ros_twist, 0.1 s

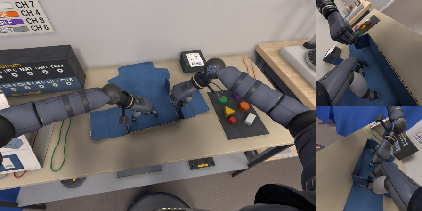R 493 -163 65, 1 1 -100, 2 100 1, 0, tips 13 43 123, 16 54 125, 7 45 63, -10 43 56, -22 42 51. L 490 -11 16, 1 0 -100, -16 99 -1, 59, tips 15 3 124, 16 -97 125, 6 -44 74, -10 -40 66, -22 -39 60. Camera 119 -10 616, 58 -9 -81, -15 -99 0

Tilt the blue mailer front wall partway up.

right_twist: {linear: {x: -0.019, y: 0.012, z: 0.040}, angular: {x: 0.00, y: 0.00, z: 0.00}}
right_gripper: {position: 0.000}
right_thumb: {thumb_x: 0.000, thumb_y: 0.000, thumb_z: 0.000}
right_index: {index_x: 0.000, index_y: 0.000, index_z: 0.000}
right_middle: {middle_x: 0.000, middle_y: 0.000, middle_z: 0.000}
right_ring: {ring_x: 0.000, ring_y: 0.000, ring_z: 0.000}
right_little: {little_x: 0.000, little_y: 0.000, little_z: 0.000}
left_twist: {linear: {x: 0.000, y: 0.000, z: 0.000}, angular: {x: 0.00, y: 0.00, z: 0.00}}
left_gripper: {position: 0.043}
left_thumb: {thumb_x: 0.000, thumb_y: 0.000, thumb_z: 0.000}
left_index: {index_x: 0.000, index_y: 0.000, index_z: 0.000}
left_middle: {middle_x: 0.000, middle_y: 0.000, middle_z: 0.000}
left_ring: {ring_x: 0.000, ring_y: 0.000, ring_z: 0.000}
left_little: {little_x: 0.000, little_y: 0.000, little_z: 0.000}
